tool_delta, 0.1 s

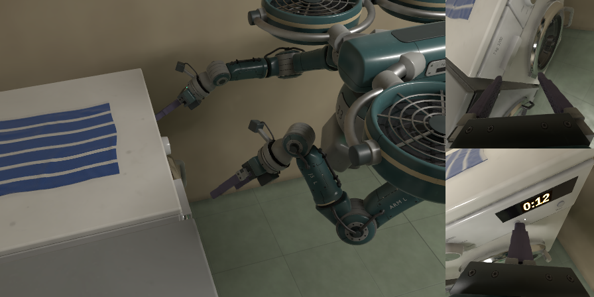R -214 833 1074, -81 58 -11, 10 32 94, 0. L -7 777 721, -65 75 12, 60 41 69, 80. Camera 1595, -2 67 74, 100 2 0

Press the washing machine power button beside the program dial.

R502497505500500500500 L501498501500500500500
